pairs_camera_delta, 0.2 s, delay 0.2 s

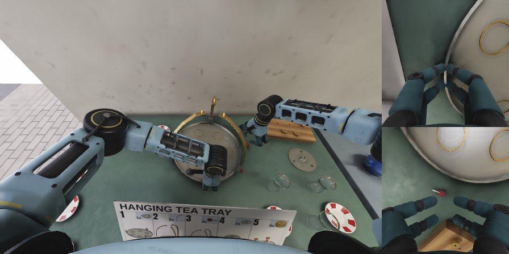R 290 58 694, -1 61 79, -50 -69 53, 23, tips 19 -20 109, 19 20 109, -19 20 109, -19 -20 109. L 75 232 598, 0 61 79, 3 -79 61, 0, tips 19 7 130, 19 -6 131, -19 -6 130, -19 8 131. Base. Head 0 52. Camera 634, 0 -61 -79

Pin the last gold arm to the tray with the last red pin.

R: position x=-2 y=+6 z=+20 rotation rx=+0.4 ry=-32.3 rz=-42.3 grip=+1 thumb thumb_x=+0 thumb_y=+0 thumb_z=+0 index index_x=+0 index_y=+0 index_z=+0 middle middle_x=+0 middle_y=+0 middle_z=+0 ring ring_x=+0 ring_y=-1 ring_z=+0 | L: position x=+0 y=-1 z=-2 rotation rx=+0.0 ry=+0.2 rz=+0.3 grip=+1 thumb thumb_x=+0 thumb_y=-22 thumb_z=-13 index index_x=+0 index_y=+39 index_z=-34 middle middle_x=-1 middle_y=+31 middle_z=-23 ring ring_x=-1 ring_y=-36 ring_z=-28
